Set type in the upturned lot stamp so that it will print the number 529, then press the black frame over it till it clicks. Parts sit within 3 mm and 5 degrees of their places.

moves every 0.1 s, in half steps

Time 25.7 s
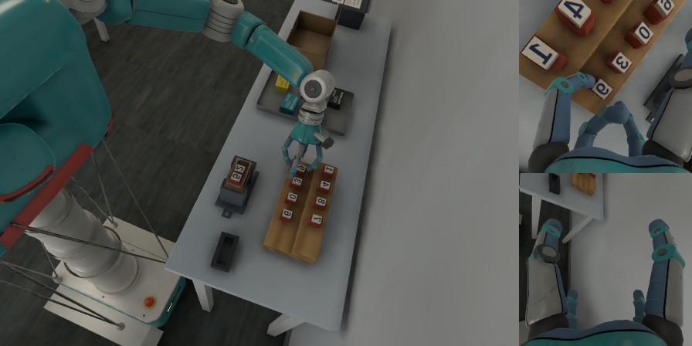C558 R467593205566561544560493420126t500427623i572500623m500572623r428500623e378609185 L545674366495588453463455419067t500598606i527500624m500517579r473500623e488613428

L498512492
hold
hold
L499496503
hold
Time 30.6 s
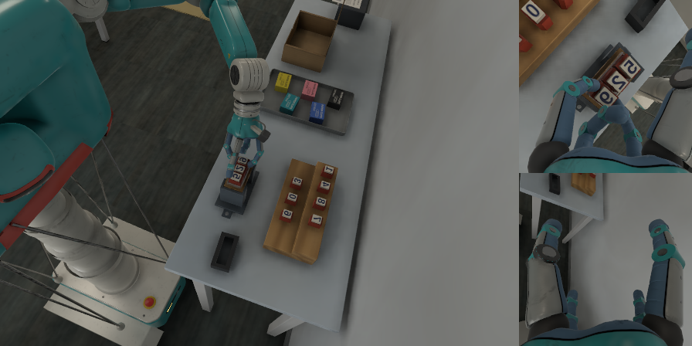C558 R467593205566560544560493420126t500427623i572500623m500572623r428500623e378609185 L506664359499588453470455416067t500598606i519500624m500517579r481500624e475603448

L500498500i494500498r506500498
Li491500497r508500497
Li487500495r511500496
Li485500493r513500495
Li482500491r515500494
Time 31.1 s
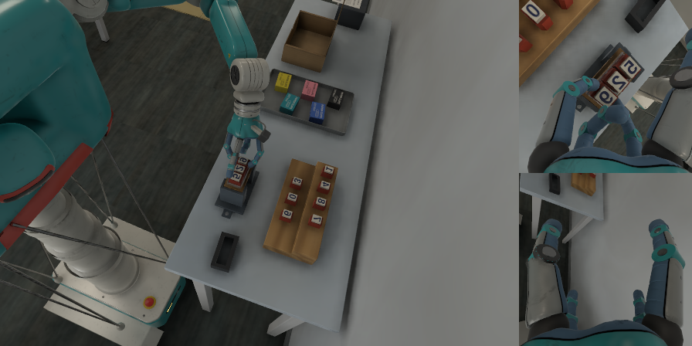C558 R467593205566561545560493420126t500427623i572500623m500572623r428500623e378609185 L506664359499588453470455416067t500598606i520500624m500517579r481500624e475603448

hold
Li512500501r487500500
Li514500500r488500499
Lr490500498
Li515500499r486500499
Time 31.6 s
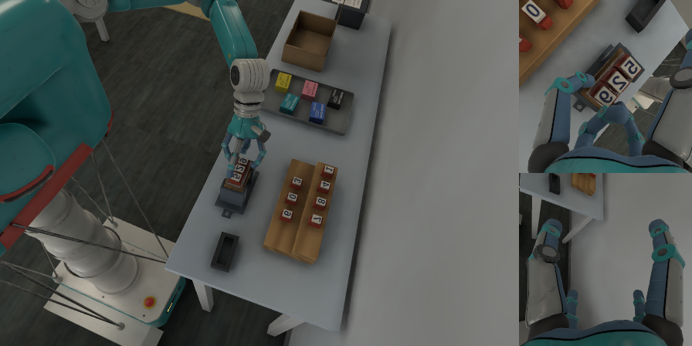C558 R467593205566561545560493420126t500427623i572500623m500572623r428500623e378609185 L506664359499588453470455416067t500598606i530500624m500517579r471500623e475603448

Li510500500r489500500
Li506500500r493500501
hold
Li500500499
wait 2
L500478509
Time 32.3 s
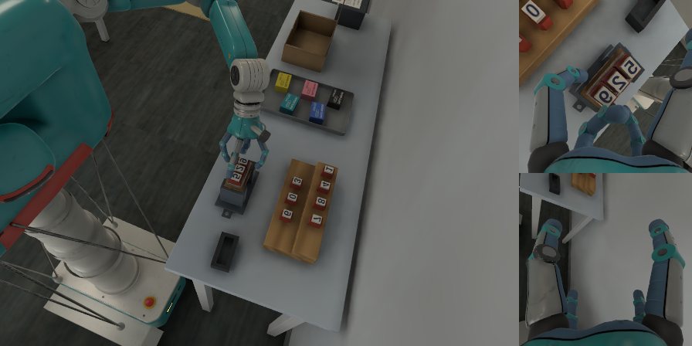C558 R467593205566561544560493420126t500427623i572500623m500572623r428500623e378609185 L506664359499588453470455416067t500598606i538500623m500517579r462500623e475603448

L500460509501500502500
L496462469502498504500
L492472422503496505500
L490484399503496507500
L490492392503496507500
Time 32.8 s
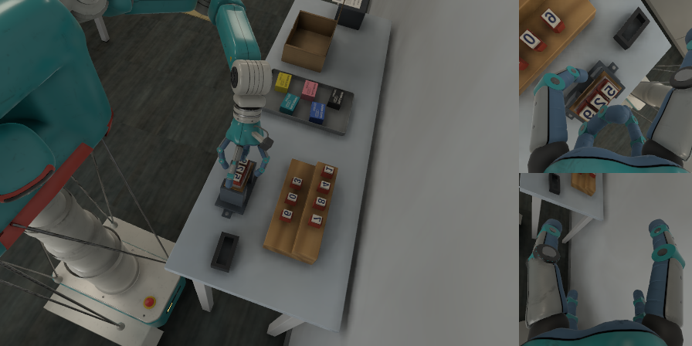C558 R467593205566561544560493420126t500427623i572500623m500572623r428500623e378609185 L505656347496589455473456414067t500598606i538500623m500517579r462500623e483606439

L489496391502496508500
L490498392501496506500
L491510394503496505500
L489524401503496505500
L491542425502498504500
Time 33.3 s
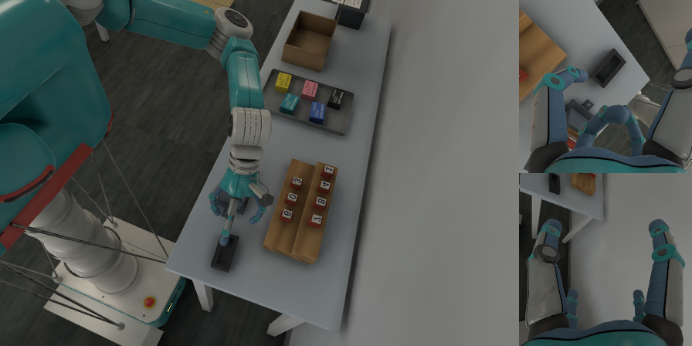C558 R467593205566561544560493420126t500427623i572500623m500572623r428500623e378609185 L502659318491590457480456412067t500598606i538500623m500517579r462500623e493616411

L492556451501500502500
L495550476
L498538492
L500520500500498500500
L498504501
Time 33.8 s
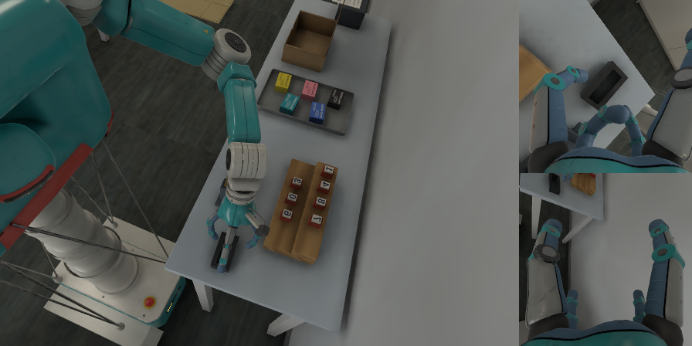C558 R467593205566561544560493420126t500427623i572500623m500572623r428500623e378609185 L502671310491590458481457412067t500598606i538500623m500517579r462500623e492622404

hold
hold
L493514503500502500500
L487532506500504500500
L483544501500506500500
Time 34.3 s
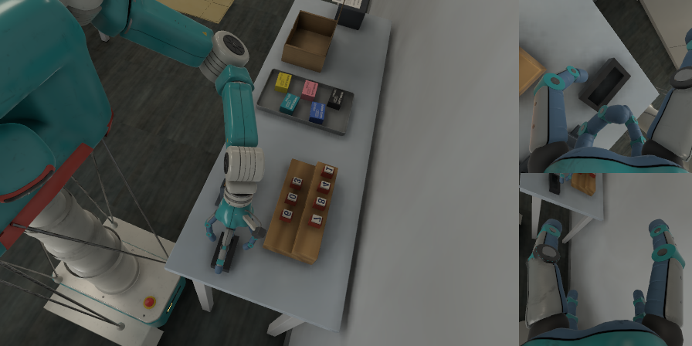C558 R467593205566561545560493420126t500427623i572500623m500572623r428500623e378609185 L500676311490590458479457412067t500598606i538500623m500517579r462500623e491624404

L482548495
L490542492
L493530490
L497516493
hold
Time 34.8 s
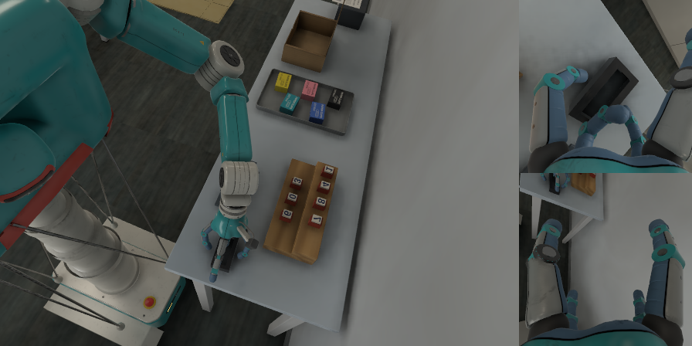C558 R467593205566561545560493420126t500427623i572500623m500572623r428500623e378609185 L498685309489590458478457412067t500598606i538500623m500517579r462500623e489629401

hold
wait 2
Li490500500r508500500
Li487500500r513500500
hold
hold
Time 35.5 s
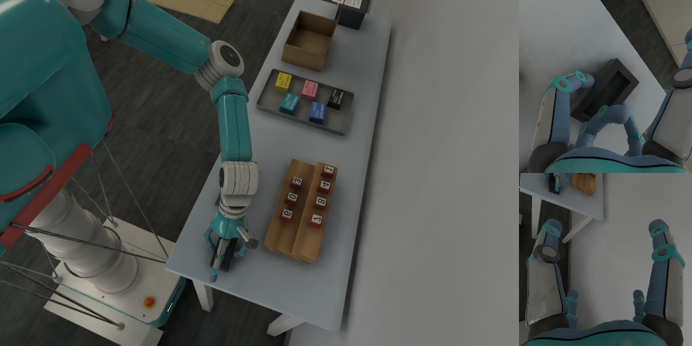C558 R467593205566561545560493420126t500427623i572500623m500572623r428500623e378609185 L498685309489590458478457413067t500598606i528500623m500517579r472500624e489629401

Li496500500r505500499
Li493500500r507500499
Li491500499r510500497
Li489500498r512500496
Li487500496r514500495
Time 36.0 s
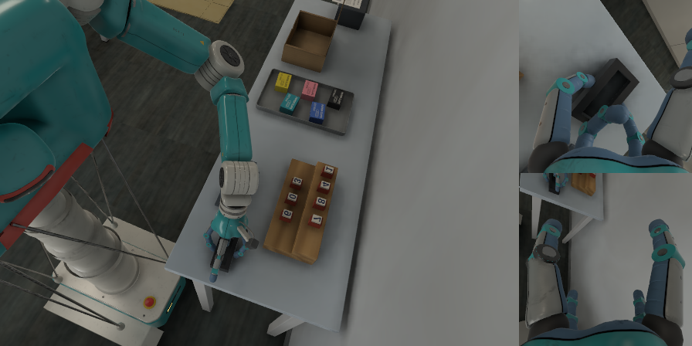C558 R467593205566561544560493420126t500427623i572500623m500572623r428500623e378609185 L498685309489590458478457413067t500598606i527500625m500517579r473500624e489629401

L498498501i485500495r515500494
Li484500493r517500493
hold
L498494501
L498476501
L500450500
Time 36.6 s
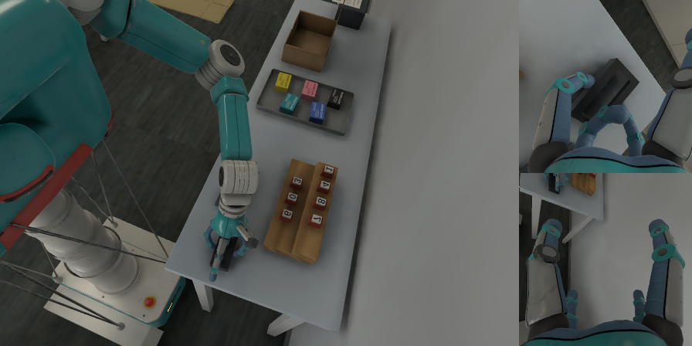C558 R467593205566561545560493420126t500427623i572500623m500572623r428500623e378609185 L498683309489590458478457412067t500598606i527500624m500517579r474500623e489628402

L501422502
L502402510
L504400531500502500500
L507412558
L511440585500504500500
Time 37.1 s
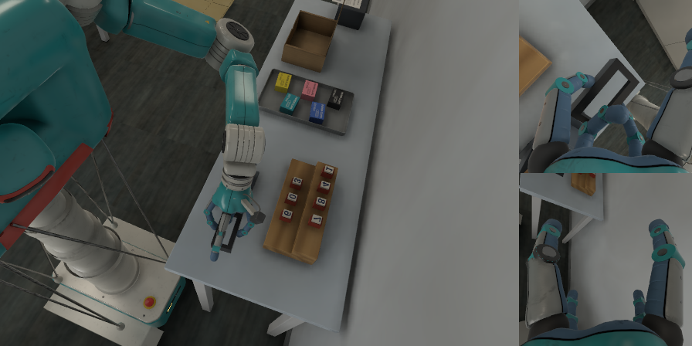C558 R467593204566561545560493420126t500427623i572500623m500572623r428500623e378609185 L499660316489590458477457413067t500598606i527500624m500517579r474500623e494617409

L514466602
L514484610499504503500
L514490610501506502500
L513494600500506500500
L511498585500504500500
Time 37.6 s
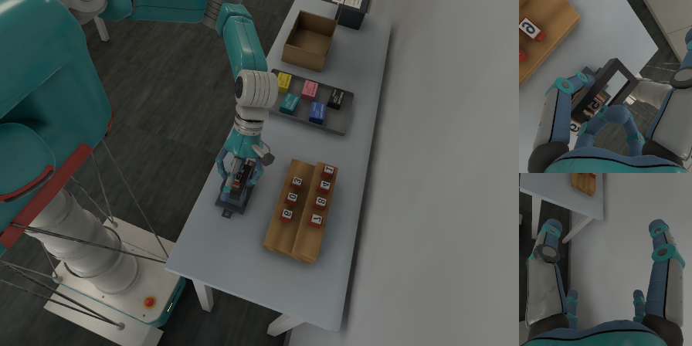C558 R467593205566561545560493420126t500427623i572500623m500572623r428500623e378609185 L503655342487590458474457414067t500598606i527500624m500517579r474500623e486607434

L507502563
L505506540
L502506519
L501500506
L498498501500502500500
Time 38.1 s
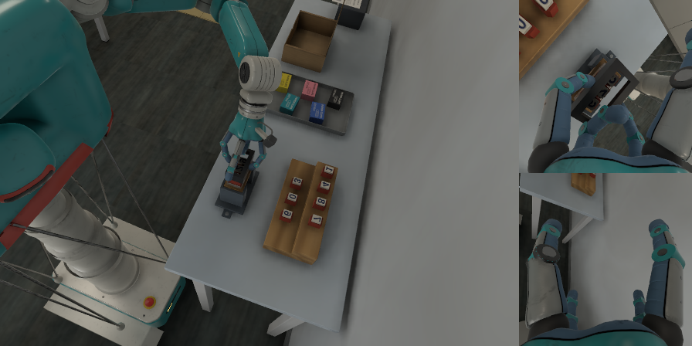C558 R467593205566561545560493420126t500427623i572500623m500572623r428500623e378609185 L504656354487590458473456414067t500598606i527500624m500517579r474500623e481603441

hold
hold
L500498500
L500502500502498499500
L497506499503498497500
L496508500503500497500
